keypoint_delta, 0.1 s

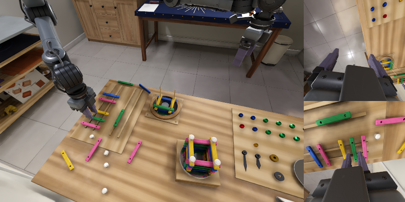R -284 496 361, 0 100 0, -31 0 -95, 23. L 364 336 515, 0 100 0, -71 0 -70, 94. Base. Camera 556, -3 76 65, 100 3 0

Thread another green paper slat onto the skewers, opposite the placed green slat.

R501500501499500499499500499 L500500500 B500500500
